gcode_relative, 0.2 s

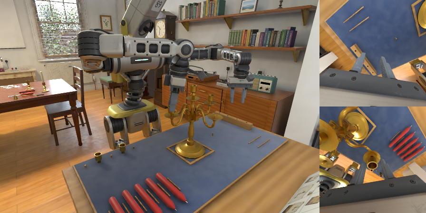R 428 -51 1078, -12 -12 -99, 83 -55 -4, 43. L 425 376 1014, 0 0 -100, -67 -75 0, 43. Base. Camera 941 -453 1316, -78 52 -35, 56 83 -1

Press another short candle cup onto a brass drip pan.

T1 G91 G1 X-1.9 Y-4.6 Z12.6
